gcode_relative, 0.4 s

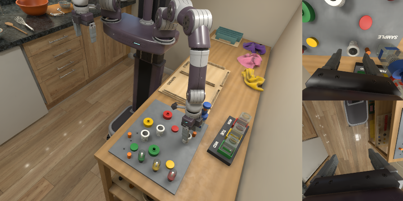R 326 -127 1196, 0 0 -100, 0 100 0, 94. L 370 542 947, 3 16 -99, -99 17 -1, 66. Base. Camera 940 590 1641, -65 -31 -69, -52 85 10

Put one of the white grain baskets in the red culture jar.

T2 G91 G1 X0.2 Y0.1 Z-15.8 A0.0 B0.0 C0.0 S57.5
